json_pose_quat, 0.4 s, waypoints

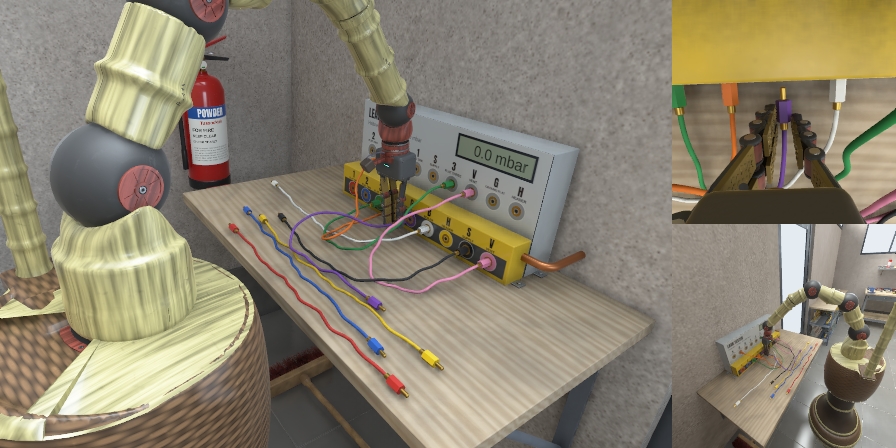R 712 38 47, 12 -3 -99, -24 -97 0, 16. Base. Camera -174 -527 527, 68 59 -43, 66 -75 4
{"arm": {"position": [0.712, 0.038, 0.047], "rotation": [0.008, 0.991, -0.119, 0.061], "gripper": 0.016}, "base": [0.000, 0.000, 0.000]}

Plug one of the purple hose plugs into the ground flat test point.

{"arm": {"position": [0.712, 0.038, 0.048], "rotation": [0.008, 0.991, -0.118, 0.061], "gripper": 0.000}}
